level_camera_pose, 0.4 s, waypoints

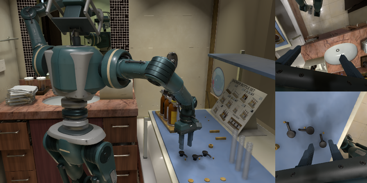R 222 535 950, 0 100 0, -83 0 -55, 42. L -359 48 1494, 0 100 0, -90 0 43, 110. Base. Camera 1462, 0 28 96, 100 0 0
R555634488500600500417500445042 L410512623500600500410500543110 B500500500

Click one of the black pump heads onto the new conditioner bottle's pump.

R556634487 B509522500
